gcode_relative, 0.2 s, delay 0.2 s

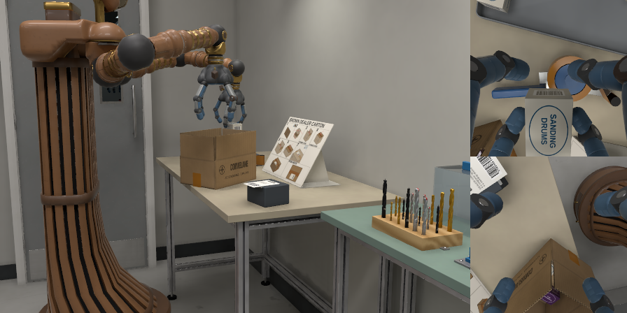R 479 -363 329, 0 0 -100, -61 80 0, 132, tips 0 -76 179, 75 0 179, 0 76 179, -75 0 179. L 617 333 236, -11 28 -95, 35 91 22, 68, tips 0 42 179, 42 0 179, 2 -46 180, -46 2 180. Base. Camera 284 -2208 467, 14 98 -16, 99 -14 0

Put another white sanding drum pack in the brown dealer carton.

T1 G91 G1 X0.0 Y0.0 Z0.0 A0.0 B0.0 C0.0 S132.3
T2 G91 G1 X-7.5 Y-44.5 Z20.0 A-0.1 B-0.2 C2.9 S53.3
T2 M100 (middle) -1.4 2.1 -1.1
T2 M100 (ring) 2.3 -1.0 -0.7
